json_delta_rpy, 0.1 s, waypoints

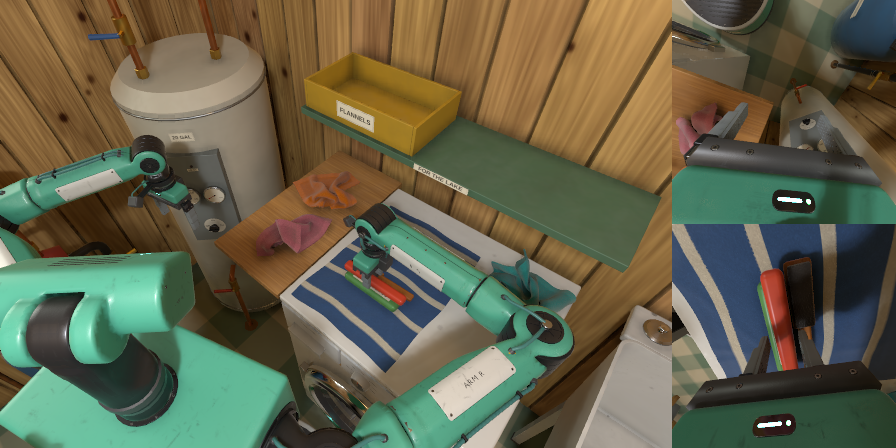R 548 -141 57, 0 -1 -100, 96 -28 0, 42. L 464 385 151, 0 0 -100, 9 100 0, 103. Base. Camera 11 -306 899, 59 29 -75, 41 -91 -3

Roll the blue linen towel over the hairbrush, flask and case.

{"right": {"position": {"x": -0.4, "y": -0.2, "z": 18.3}, "rotation": {"roll": 0.1, "pitch": -0.1, "yaw": -0.5}}, "left": {"position": {"x": 0.7, "y": -31.8, "z": -4.3}, "rotation": {"roll": 0.0, "pitch": -0.5, "yaw": -8.4}, "grip": 0.86}, "base": {"forward": 0.1, "left": 0.1, "turn_left": 0.0}}
